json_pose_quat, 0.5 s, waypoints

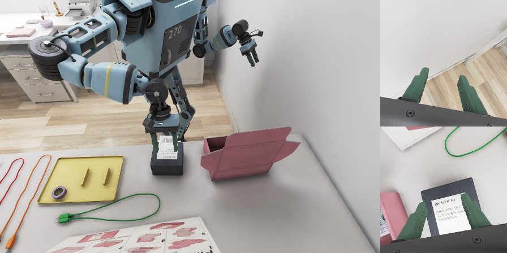R 395 -499 131, 30 -27 -91, -84 -53 -11, 58. L 418 282 117, 62 0 -79, 0 -100 0, 50. Base. Camera 693 -789 693, -38 56 -74, 82 57 1
{"right": {"position": [0.395, -0.499, 0.131], "rotation": [0.047, 0.851, -0.482, 0.202], "gripper": 0.058}, "left": {"position": [0.418, 0.282, 0.117], "rotation": [0.001, -0.945, -0.002, -0.326], "gripper": 0.050}, "base": [0.000, 0.000, 0.000]}

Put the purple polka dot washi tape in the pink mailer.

{"right": {"position": [0.264, -0.655, 0.122], "rotation": [0.079, 0.833, -0.521, 0.166]}}
